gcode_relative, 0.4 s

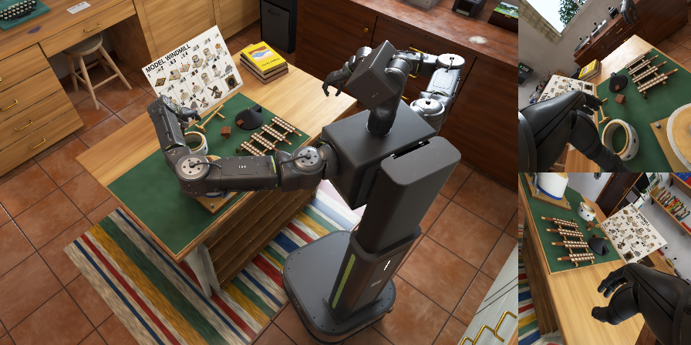R 499 -200 164, 0 0 -100, 65 76 0, 23, tips 12 21 105, 20 57 106, 5 58 106, -8 34 55, -18 33 49. L 521 407 233, 1 1 -100, -60 80 1, 81, tips 13 18 99, 17 -95 102, 3 -94 104, -11 -91 101, -23 -85 87. Base. Camera -467 580 1226, 55 -24 -80, -45 -89 -3

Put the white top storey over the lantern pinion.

T1 G91 G1 X0.4 Y-0.1 Z-0.2 A0.0 B0.0 C0.0 S23.4
T2 G91 G1 X27.6 Y15.1 Z-78.4 A-0.5 B0.3 C6.1 S69.9
T2 M100 (thumb) 0.0 -10.9 4.0
T2 M100 (index) -0.1 15.1 1.0
T2 M100 (middle) 0.0 16.4 -0.4
T2 M100 (ring) 0.0 15.2 0.0
T2 M100 (little) 0.0 6.8 2.2
